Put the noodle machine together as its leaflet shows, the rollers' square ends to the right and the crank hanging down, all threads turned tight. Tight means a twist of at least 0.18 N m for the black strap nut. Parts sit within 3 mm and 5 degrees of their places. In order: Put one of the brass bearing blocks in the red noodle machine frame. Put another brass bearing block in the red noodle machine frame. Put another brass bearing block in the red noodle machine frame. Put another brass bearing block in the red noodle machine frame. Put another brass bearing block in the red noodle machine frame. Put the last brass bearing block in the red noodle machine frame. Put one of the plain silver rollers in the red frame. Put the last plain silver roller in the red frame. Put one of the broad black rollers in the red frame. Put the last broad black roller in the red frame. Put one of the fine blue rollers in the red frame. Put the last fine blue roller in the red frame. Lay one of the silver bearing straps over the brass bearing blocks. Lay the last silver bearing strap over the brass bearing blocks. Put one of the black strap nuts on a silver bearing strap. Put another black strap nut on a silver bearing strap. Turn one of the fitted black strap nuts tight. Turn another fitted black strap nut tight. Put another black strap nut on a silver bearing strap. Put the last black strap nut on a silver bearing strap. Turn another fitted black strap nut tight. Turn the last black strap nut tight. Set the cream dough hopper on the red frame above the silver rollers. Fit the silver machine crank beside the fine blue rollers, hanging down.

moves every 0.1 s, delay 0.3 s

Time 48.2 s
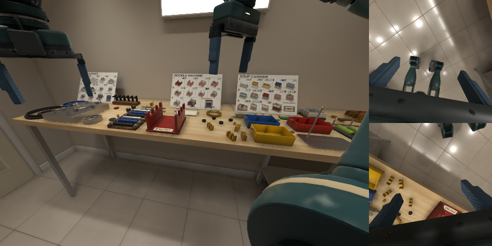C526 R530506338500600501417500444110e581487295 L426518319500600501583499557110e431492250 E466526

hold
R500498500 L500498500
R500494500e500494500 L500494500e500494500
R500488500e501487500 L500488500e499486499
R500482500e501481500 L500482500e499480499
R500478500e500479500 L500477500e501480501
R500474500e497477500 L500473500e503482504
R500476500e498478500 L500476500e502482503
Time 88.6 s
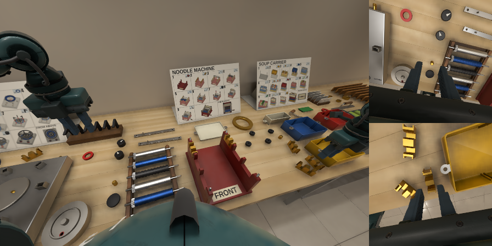C543 R639607318500600500599500517027e634542243 L422569315500600501596500527032e373518259 E500542

R500511500
R500513500
R500513500
R500514500
R500514500
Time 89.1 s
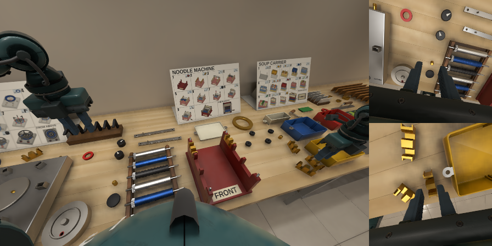C543 R639611318500600500599500517027e634543244 L422569315500600501596500527032e373518259 E500542

R500513500
R500512500
R500512500
R500509500
hold
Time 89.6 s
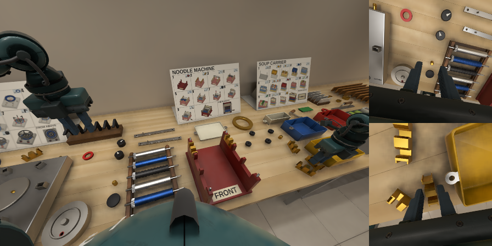C543 R639618318501600500599499517027e634544245 L422569315500600501596500527032e373518259 E500542

R500501500500501500500
hold
hold
R501500499500500500473
hold
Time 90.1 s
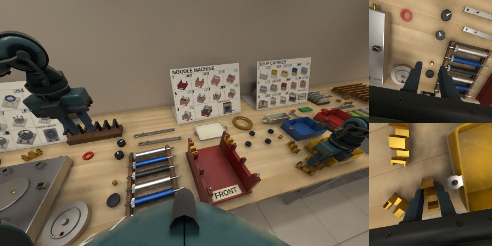C543 R639621318500600500599500516027e634545246 L422569315500600501596500527032e373518259 E500542

R500500500
hold
R500496500
R500487500
R500474501
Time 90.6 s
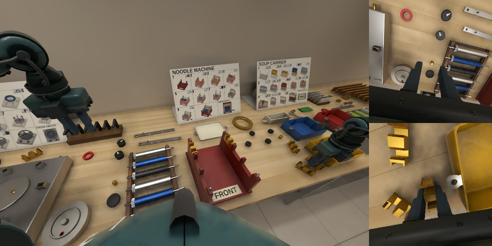C543 R639621318500600500599500516019e634545246 L422569315500600501596500527032e373518259 E500542

R500460501
R500454500
R500458500
R500466500
R500477500
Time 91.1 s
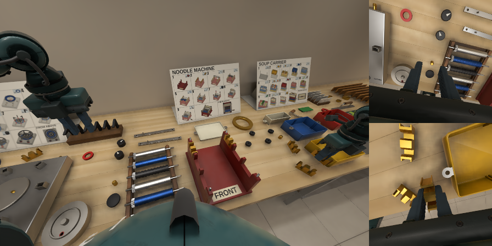C543 R639605318501600500599499516019e634542243 L422569315500600501596500527032e373518259 E500542

R500486500
hold
hold
hold
R498490500
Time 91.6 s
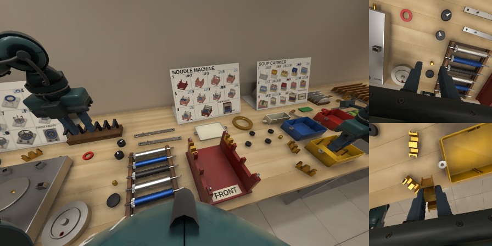C543 R639594318500600500599500516019e634541242 L422569315500600501596500527032e373518259 E500542

R494481500500499500500
R484480499
R472486497
R462492496
R454497495500499501500
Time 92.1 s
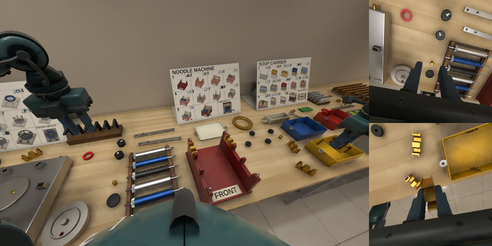C543 R635589318500600500599500517019e634541243 L422569315500600501596500527032e373518259 E500542

R450500494
R448500495499499500500
R449499495499499500500
R448499495
R447500495500499501500e497501521
